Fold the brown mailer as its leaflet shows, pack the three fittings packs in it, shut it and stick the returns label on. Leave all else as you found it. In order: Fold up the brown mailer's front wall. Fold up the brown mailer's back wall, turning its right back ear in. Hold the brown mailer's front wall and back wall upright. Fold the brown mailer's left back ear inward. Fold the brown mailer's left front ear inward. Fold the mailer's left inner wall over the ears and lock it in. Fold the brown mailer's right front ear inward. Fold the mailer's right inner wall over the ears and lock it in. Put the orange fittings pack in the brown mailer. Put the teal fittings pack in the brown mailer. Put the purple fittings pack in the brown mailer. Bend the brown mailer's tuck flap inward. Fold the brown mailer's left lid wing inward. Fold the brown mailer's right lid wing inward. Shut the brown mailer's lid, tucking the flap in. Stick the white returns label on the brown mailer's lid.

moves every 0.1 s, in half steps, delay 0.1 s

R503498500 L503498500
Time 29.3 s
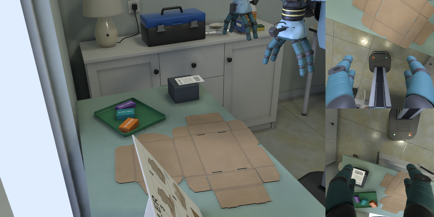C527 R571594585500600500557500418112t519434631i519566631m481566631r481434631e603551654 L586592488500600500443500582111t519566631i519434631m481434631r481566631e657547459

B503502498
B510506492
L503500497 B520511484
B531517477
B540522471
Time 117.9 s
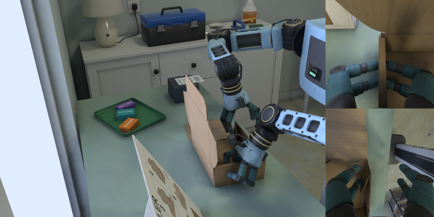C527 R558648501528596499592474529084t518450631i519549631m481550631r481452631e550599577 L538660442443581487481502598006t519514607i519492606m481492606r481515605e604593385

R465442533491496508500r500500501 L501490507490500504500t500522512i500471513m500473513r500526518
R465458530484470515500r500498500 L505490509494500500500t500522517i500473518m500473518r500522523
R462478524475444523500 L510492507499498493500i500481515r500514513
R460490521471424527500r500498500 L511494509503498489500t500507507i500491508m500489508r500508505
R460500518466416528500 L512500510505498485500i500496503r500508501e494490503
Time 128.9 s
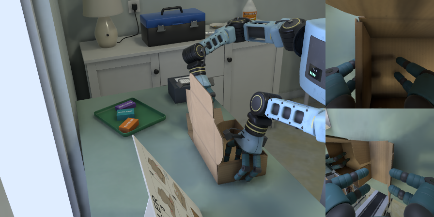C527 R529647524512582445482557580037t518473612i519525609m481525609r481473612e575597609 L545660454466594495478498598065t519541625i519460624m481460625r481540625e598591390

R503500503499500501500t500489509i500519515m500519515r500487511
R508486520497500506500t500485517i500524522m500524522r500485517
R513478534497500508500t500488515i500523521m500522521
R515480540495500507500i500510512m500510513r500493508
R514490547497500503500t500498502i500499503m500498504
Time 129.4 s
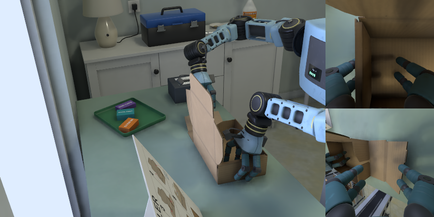C527 R530645527510582444480557580075t519458628i519549631m481549630r481459627e578595611 L545660454467594495479497598065t519541625i519460624m481460625r481541625e598591390

R509516551499500496500t500499501i500494499m500495499
R508540541500500492500i500495497m500495497
R512556525502500490500i500497497m500497497
R516554499
R518542475
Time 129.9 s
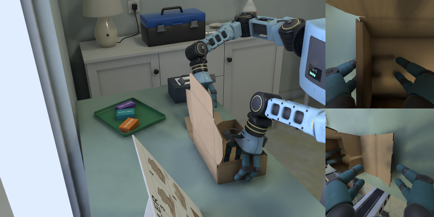C527 R533651535512582444482557580071t519457629i519543630m481543630r481457629e583593615 L545660453467594495479498598065t519541625i519460624m481460625r481541625e598591390

R522526453 Lr500514501
R524514434
R525498430500500503500
R521482440498500507500
R519460453498500515500 Lr500513501
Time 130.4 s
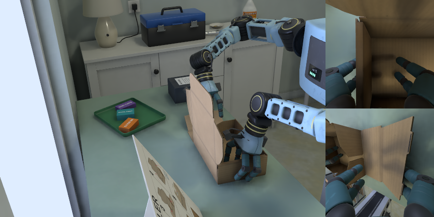C527 R537654524512582444481557580071t519457630i519543629m481543629r481457629e579596612 L545660454467594495479498598065t519541625i519460624m481460625r481541625e598591390

R519440455500500524500
R520426451505502528500
R521424440510502529500i500498500 Lr500513502
R521430426515502525500
R520440416516504518500
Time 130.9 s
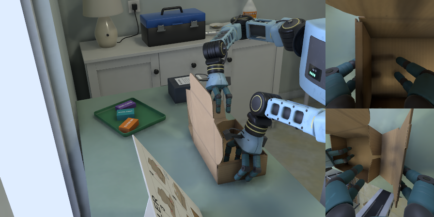C527 R541640513497585448472549583073t519457630i519545629m481544629r481457629e576595610 L545660454466594495479498598065t519541625i519460624m481460625r481540625e598591390

R521454410514504512500i500496501m500498500e414514430
R521468410510502507500e415510420
R519480412
R519488417i500499500m500497500
R512492448497500500500i500501499
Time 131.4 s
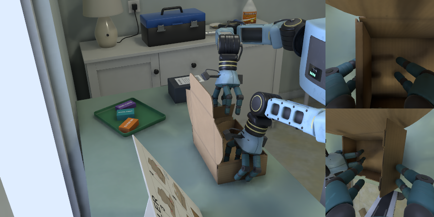C527 R545634496491589455471541586069t519457630i519542630m481544629r481457629e560598595 L545660454467594495479497598065t519541625i519460624m481460625r481541625e598591390

R499492496489498497500
R488492546479496492500i500501500m500495501
R478490585471496489500m500494500
R472488608467494487500m500496500
R467490618464494487500
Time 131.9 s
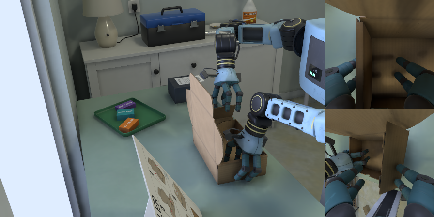C527 R543632503497582443471554579070t519457630i519543629m481542629r481457629e570597606 L545660454466594495479497598065t519541625i519460624m481460625r481541625e598591390

R464496620464494487500
R465506622465494489500m500501500
R466514619465494489500m500502500
R467518618465494489500
R470524604469496490500
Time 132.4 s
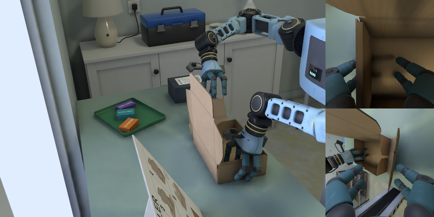C527 R536633526507566425474574562070t519457630i519543630m481542629r481457629e590589617 L545660454466594495479497598065t519541625i519460624m481460625r481541625e598591390

R475530583476496492500
R482544557485498492500
R487562533 Lr500513501
R492576515497500494500
R494582505502500496500
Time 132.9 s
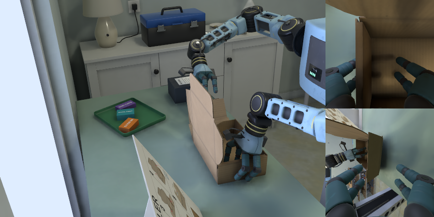C527 R532640538511556418477582553070t519457630i519543630m481542629r481457629e591588618 L545660454466594495479497598065t519541625i519460624m481460625r481541625e598591390

R499568501
R500544500503500497500
hold
hold
hold
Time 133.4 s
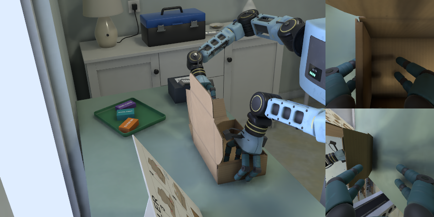C527 R532651538512557419479582554070t519457630i519543630m481542629r481457629e588592617 L545660454466594495479497598065t519541625i519460624m481460625r481541625e598591390

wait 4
R499500501 Lr500512501
hold
hold
hold
R504500475497498500500
R512498448493498501500 Lr500512502
R518498416489498502500
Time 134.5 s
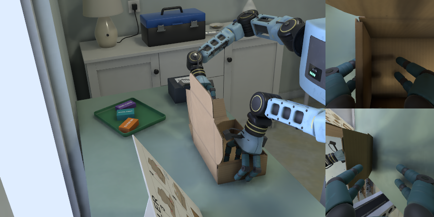C527 R532651535513556418479582553070t519457630i519543630m481542629r481457629e587593616 L545660454466594495479498598065t519541625i519460624m481460625r481541624e598591390

R523496398483498502500
R523494392480498502500
R523492395481498504500
R521490402491500511500e470518482
R519488409505502520500
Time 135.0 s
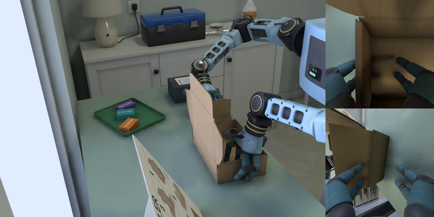C527 R537650515513547413476587543070t519457630i519543630m481542629r481457629e582599613 L545660454467594495479498598065t519541625i519460624m481460625r481540625e598591390

R516486417523506536500
R511484427532510547500
R508484447527510541500r500500501 Lr500513502
hold
R499494487
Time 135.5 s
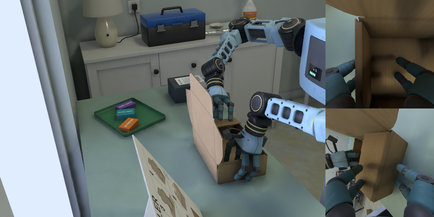C527 R539647502496561421459572557070t519457630i519543630m481543629r481456629e577598611 L545660454466594495479497598065t519541625i519460624m481460625r481541625e597591390

Rr500502501
hold
hold
R495512491511506512500t500508490i500486484m500486484r500501500
R488522481520512525500t500515483i500485483m500486483
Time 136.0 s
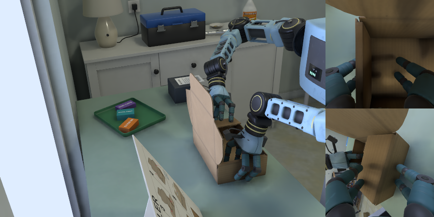C527 R539647501494562422458570558065t519459628i519540627m481539627r481456629e577598610 L545660454466594495479497598065t519541625i519460624m481460625r481540625e598591390

R484526477528516534500t500513484i500488484m500488485
R478524479533520535500t500509489i500493490m500493490
R475518485533522535500t500496502i500502501m500501501r500508499
R471516489530524535500t500496505i500501504m500500503r500512499
R471514492528524534500t500498504i500499502m500498502r500512498
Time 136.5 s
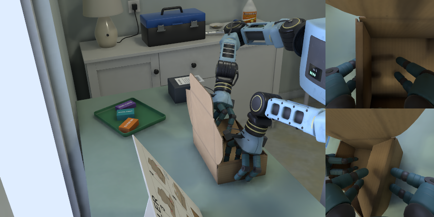C527 R534652498470573438453545576045t519469616i519529614m481528614r481458629e570601605 L545660454466594495478497598065t519541625i519460624m481460625r481541625e598591390

R472514493527524529500t500507496i500493496m500494496r500512491
R476512495525522524500
R482510498522520518500
R489506500517514512500
Ri500497499m500497499r500504498
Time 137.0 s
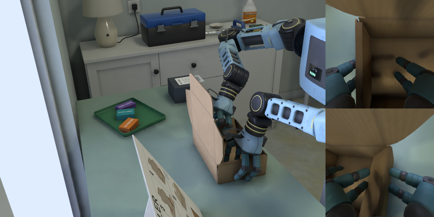C527 R530654497451575456459525588033t519475612i519524611m481524610r481468620e564606598 L545660454466594495478497598065t519541625i519460624m481460625r481541625e598591390

Rt500503497i500495497m500496497r500508494
Rm500495497r500509494 Lr500512501
Rt500503497i500494496m500494496r500510493
Rt500497500i500503499m500503500r500504491
Ri500504500m500504501r500502491
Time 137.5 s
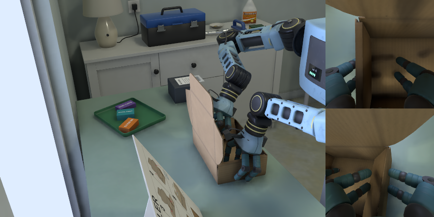C527 R529655498449575458461523589028t519478609i519522609m481522609r481475613e564607597 L545660454467594495479497598065t519541625i519460624m481460625r481541625e598591390

Ri500504500m500505501r500501492
R500500500i500503500m500503501
Ri500502500
R500500500500500500500
Rt500501500r500500499
R499502501506504500500t500505500i500501500m500501500r500499501
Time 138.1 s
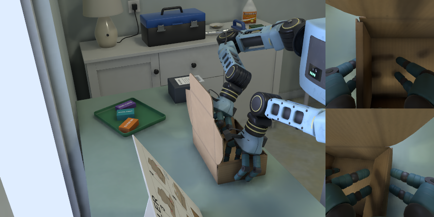C527 R529655497449575458461523589035t519475609i519525610m481526610r481477607e563607596 L545660454466594495478497598065t519541625i519460624m481460625r481541625e598591390

R494506503514510503500i500499500m500500499r500499502 Lr500511502
R493508504521516505500t500505500i500499500m500499500
R491508505525520507500t500505500i500499500m500500501
R493510510524522505500t500505500i500500499m500500501r500500501
R491512514520522504500t500505500i500501500
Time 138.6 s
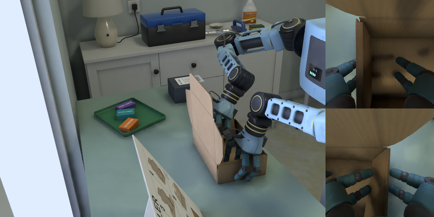C527 R528656498444578471468512594027t519482609i519525610m481525610r481476608e560608591 L545660454466594495478497598065t519541625i519460624m481460625r481541625e597591390

R492510515513518502500t500505500 Lr500510502
R494508511t500505500m500501500
Rt500501499i500499500m500500499r500501500
Rt500505495i500490495m500491495r500510495
Rt500508493i500483490m500483490r500517490 Lr500506502
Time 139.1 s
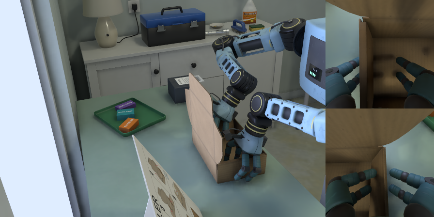C527 R527657500441579482477505597022t519487609i519525609m481525610r481476609e557610586 L545660454466594495478497598065t519541625i519460624m481460625r481545625e597591390

Rt500511491i500481487m500480487r500519487 Lr500505502
Rt500507495i500487491m500486491r500513492 Lr500503502
Rt500510495i500488492m500487491r500511495 Lr500502502
Ri500488493m500488492 Lr500502501
Lr500501501
